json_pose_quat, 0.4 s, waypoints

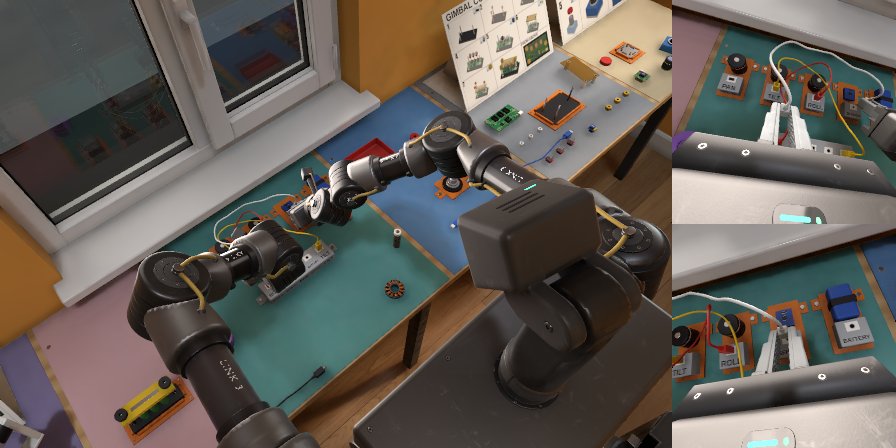R 722 -138 70, 70 -1 -71, -1 -100 0, 13. L 643 52 135, 72 0 -70, 0 -100 0, 13. Base. Camera 32 243 1130, 46 -33 -83, -64 -77 -5
{"right": {"position": [0.722, -0.138, 0.070], "rotation": [0.002, 0.924, -0.002, 0.381], "gripper": 0.013}, "left": {"position": [0.643, 0.052, 0.135], "rotation": [0.001, -0.921, -0.001, -0.390], "gripper": 0.013}, "base": [0.000, 0.000, 0.000]}

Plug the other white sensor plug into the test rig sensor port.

{"right": {"position": [0.720, -0.138, 0.066], "rotation": [0.001, 0.924, -0.001, 0.381], "gripper": 0.000}, "left": {"gripper": 0.000}}
